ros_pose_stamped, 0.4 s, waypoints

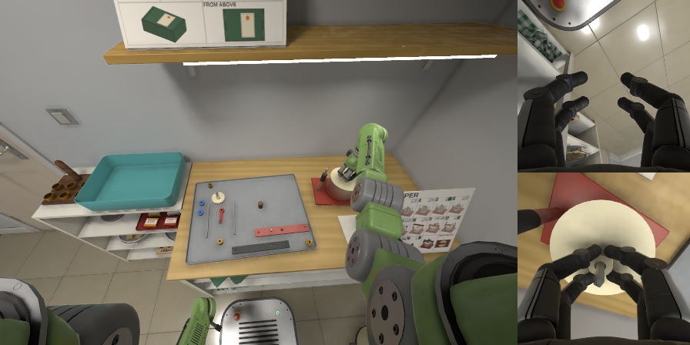R 615 -463 1002, 2 -1 -100, -40 92 -1, 2, tips 20 -10 144, 18 9 144, -18 10 144, -18 -13 145. L 130 255 606, -9 24 -97, -83 51 21, 40, tips 18 28 147, 18 -28 147, -18 -28 147, -18 28 147. Base. Camera 108 -6 1680, 64 -4 -77, -7 -100 0
right_pose: {position: {x: 0.6148, y: -0.4630, z: 1.0023}, orientation: {x: -0.204, y: 0.979, z: -0.005, w: 0.011}}
right_gripper: {position: 0.0024}
right_thumb: {thumb_x: 0.0196, thumb_y: -0.0099, thumb_z: 0.1440}
right_index: {index_x: 0.0184, index_y: 0.0086, index_z: 0.1439}
right_middle: {middle_x: -0.0184, middle_y: 0.0104, middle_z: 0.1441}
right_ring: {ring_x: -0.0184, ring_y: -0.0132, ring_z: 0.1453}
left_pose: {position: {x: 0.1296, y: 0.2548, z: 0.6056}, orientation: {x: -0.478, y: 0.869, z: 0.129, w: 0.017}}
left_gripper: {position: 0.0399}
left_thumb: {thumb_x: 0.0184, thumb_y: 0.0281, thumb_z: 0.1467}
left_index: {index_x: 0.0184, index_y: -0.0278, index_z: 0.1465}
left_middle: {middle_x: -0.0184, middle_y: -0.0278, middle_z: 0.1465}
left_ring: {ring_x: -0.0184, ring_y: 0.0277, ring_z: 0.1465}
base: {forward: 0.0000, left: 0.0000, turn_left: 0.000}

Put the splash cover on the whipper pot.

right_pose: {position: {x: 0.6147, y: -0.4638, z: 0.9997}, orientation: {x: -0.204, y: 0.979, z: -0.005, w: 0.010}}
right_gripper: {position: 0.0301}
right_thumb: {thumb_x: 0.0179, thumb_y: -0.0243, thumb_z: 0.1467}
right_index: {index_x: 0.0184, index_y: 0.0218, index_z: 0.1465}
right_middle: {middle_x: -0.0184, middle_y: 0.0212, middle_z: 0.1464}
right_ring: {ring_x: -0.0184, ring_y: -0.0238, ring_z: 0.1468}
left_pose: {position: {x: 0.1302, y: 0.2546, z: 0.6056}, orientation: {x: -0.478, y: 0.869, z: 0.129, w: 0.016}}
left_gripper: {position: 0.0396}
left_index: {index_x: 0.0184, index_y: -0.0276, index_z: 0.1467}
left_middle: {middle_x: -0.0184, middle_y: -0.0276, middle_z: 0.1467}
left_ring: {ring_x: -0.0184, ring_y: 0.0283, ring_z: 0.1467}
base: {forward: 0.0000, left: -0.0002, turn_left: 0.000}
